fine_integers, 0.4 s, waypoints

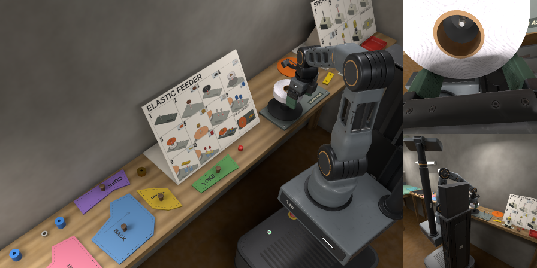R -80 -305 911, 0 0 -100, -99 -14 0, 89. Base. Camera 826 333 1906, -39 -53 -75, -81 58 0
-8021,-30461,91063,-23686,20563,-5,8926,0,0,0

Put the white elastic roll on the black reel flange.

-7892,-30229,87405,-23662,20552,-6,7931,-7,0,0
